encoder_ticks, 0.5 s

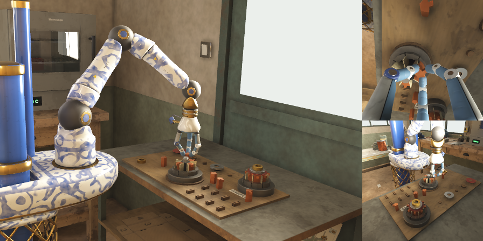R joints -21 34 -45 108 31 51 -24, 483 -106 101, -1 1 -100, 96 -28 -1, 17, tips 0 -16 147, 13 8 146, -16 9 146. Torso joints 531. Base. Camera -486 -1284 583, 60 76 -23, 79 -61 5
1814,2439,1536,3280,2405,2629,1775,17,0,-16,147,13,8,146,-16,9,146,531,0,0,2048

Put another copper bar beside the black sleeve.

1832,2435,1541,3292,2406,2626,1751,3,0,-4,141,-1,-2,138,-2,0,138,531,0,0,2048
